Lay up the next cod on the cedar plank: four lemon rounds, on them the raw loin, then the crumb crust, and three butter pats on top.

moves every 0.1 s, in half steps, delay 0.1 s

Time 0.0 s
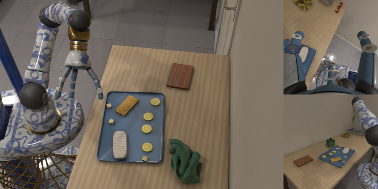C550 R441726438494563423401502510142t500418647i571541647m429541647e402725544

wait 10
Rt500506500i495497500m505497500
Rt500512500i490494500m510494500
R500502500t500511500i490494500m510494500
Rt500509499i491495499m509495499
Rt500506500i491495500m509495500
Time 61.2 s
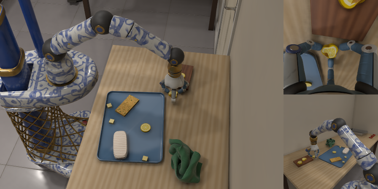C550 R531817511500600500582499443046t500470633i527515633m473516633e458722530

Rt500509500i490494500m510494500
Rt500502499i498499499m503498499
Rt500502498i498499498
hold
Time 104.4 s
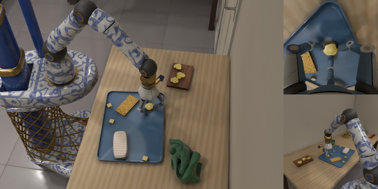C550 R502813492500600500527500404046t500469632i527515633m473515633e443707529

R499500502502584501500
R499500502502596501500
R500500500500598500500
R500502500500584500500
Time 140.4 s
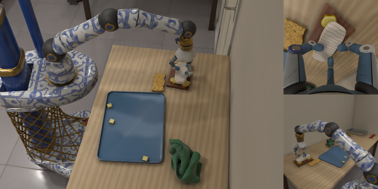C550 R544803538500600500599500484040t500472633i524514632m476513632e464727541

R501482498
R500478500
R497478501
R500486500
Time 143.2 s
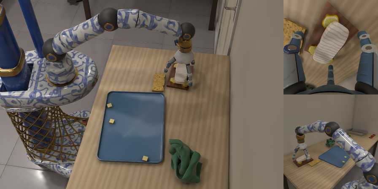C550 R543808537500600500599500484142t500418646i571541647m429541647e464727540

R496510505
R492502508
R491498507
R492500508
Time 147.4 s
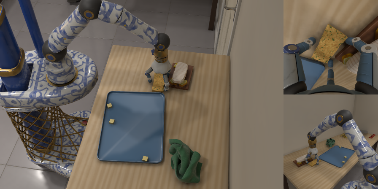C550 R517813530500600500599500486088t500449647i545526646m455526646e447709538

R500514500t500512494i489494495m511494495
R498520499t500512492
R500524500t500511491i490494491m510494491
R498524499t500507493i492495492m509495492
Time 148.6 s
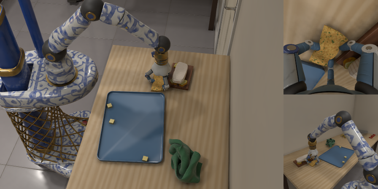C550 R516817530499600500599501486049t500466633i527516632m473516632e449710537

Rt500506500i491495496m509495496
Ri492495497m508495497
Rt500506499i494496498m506496498
Rt500504498m504497499
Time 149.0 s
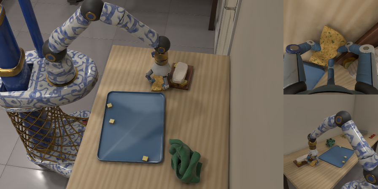C550 R517817530499600500599500486037t500470632i521513630m479513630e449710537

Rt500503499i499499500m502498500
Rt500503500i499499501
Rm501499501
R500502500t500502501
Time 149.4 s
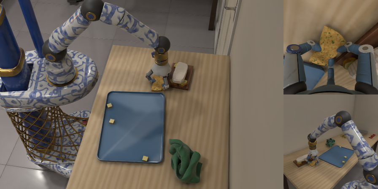C550 R517817530500600500599500486037t500471632i521513631m479513631e449710537

R500496500i499499500m501499500
R500486500t500501500
R499470502t500502500
R504454502500502500500i499499500m501499500
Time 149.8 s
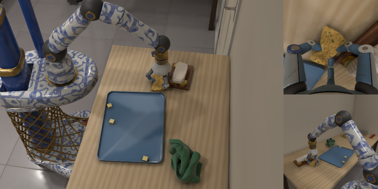C550 R517814530500600500599500486038t500470633i522513632m478513632e447709538

R513438505500506500500
R528430510500510500500
R553428518500512500500
R575442523500514500500
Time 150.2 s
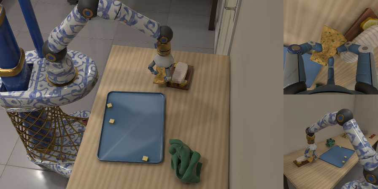C550 R523800532500600500598500480038t500471633i522513633m478513632e447709539

R589470527500514500500
R586498528500512500500
R569520523500508500500
R548532514501506498500
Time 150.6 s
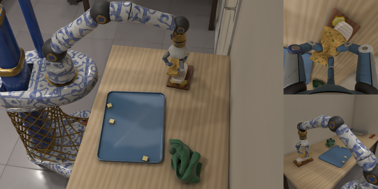C550 R539798538499600500596501472037t500471633i522513632m478513632e460721542

R525532506
R510524502
hold
R500502500
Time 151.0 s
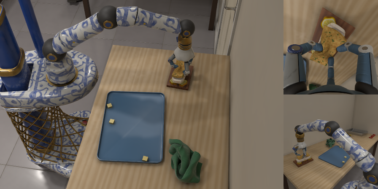C550 R543803539500600500596500470037t500471633i522513632m478513632e463725542

hold
hold
R500490500t500500501i500500501m500500501
R500482500t500494507i507504507m493504507
R498482499t500483512i516508511m484508511
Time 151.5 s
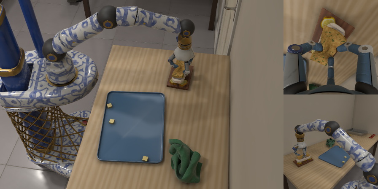C550 R543801539500600500596500470042t500469636i524515635m476514635e462725542

R500486500t500480510i519510510m481510510
R500490500t500485506i517509507m483509507
R500494500
hold
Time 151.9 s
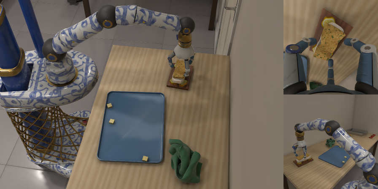C550 R543799539500600500596500470086t500449647i544525646m456525646e462724542

R500498500
R500496500t500499500
R500492500
R500488500t500499500
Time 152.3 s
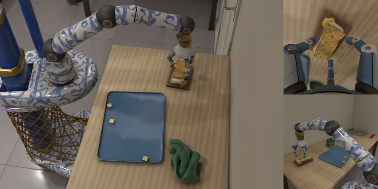C550 R543798539500600500596500470089t500448647i545526647m455526647e462724542

R500484500
R500488500
hold
hold
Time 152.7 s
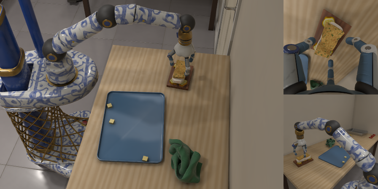C550 R543796539500600500596500470089t500447647i545526647m455526647e462724542

hold
Rt500498500i502501500m498501500
Rt500491502i508505502m492505502
Rt500481502i517510502m483510502
Rt500478500i521512500m479512500
Rt500482498i517510498m483510498
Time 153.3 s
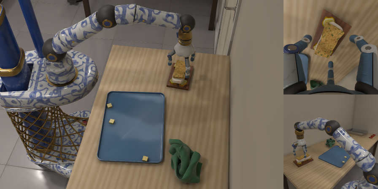C550 R543796539500600500596500470127t500429649i562536649m438536649e462724542

hold
Rt500495499
hold
hold
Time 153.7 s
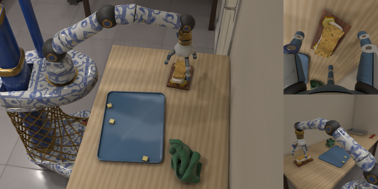C550 R543796539500600500596500470142t500418647i571541647m429541647e462724542

R491486496t500511500i495497500m505497500
R481472490t500513500i490494500m510494500
R468468484498500490500t500511500i490494500m510494500
R460476481497500481500t500507499i491495499m509495499
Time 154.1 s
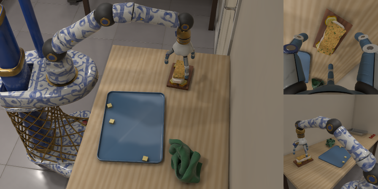C550 R540792537503600500595497470125t500430647i562536647m438536647e457718542

R448480478497500472500t500505500i491495500m509495500
R440482472497502466500t500505500i490494500m510494500
R431486468493502465500t500505500i490494500m510494500
R423488465493502466500t500507500i490494500m510494500
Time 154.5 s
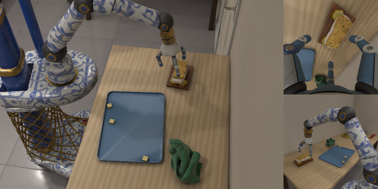C550 R528788531526597496592474470103t500437647i550529647m450529647e436701542

R415492460492502468500t500507500i490494500m510494500
R406494456490502472500t500508500i490494500m510494500
R402498454489502480500t500508500i490494500m510494500
R402502454489502489500t500509500i489494500m511494500
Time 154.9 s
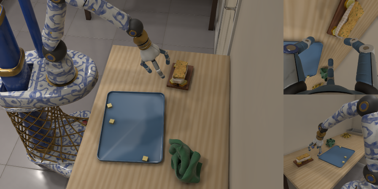C550 R510786522545589490584454472078t500447647i538522647m462522647e412692544

R403504452492504499500t500508500i489494500m511494500
R404506455491504505500t500511500i489494500m511494500
R405510453492504509500t500512500i495497500m505497500
R405514453493504512500t500512500i496498500m504498500
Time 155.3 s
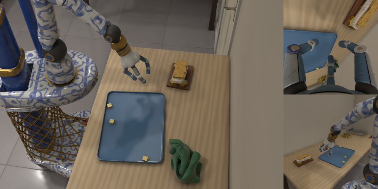C550 R490788512545588483584452473051t500460647i526515647m474515647e397690547

R407516452497504518500t500509500i499499500m501499500
R411520454502502527500t500505498i491495497m509495497
R420524457507502534500t500502500i499499500m501499500
R431524462511502535500t500503499i497498499m503498499
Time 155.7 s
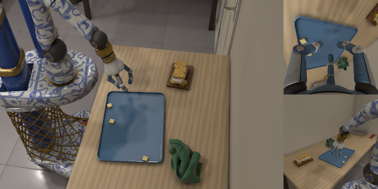C550 R471792503531594483589466471037t500469646i521512646m479512646e392690547

R441528466516502535500t500510498i490494496m510494496
R448534469518502534500t500502501i502501501m498502501
R455544472517502531500i505503502
R464550478514500523500t500497501
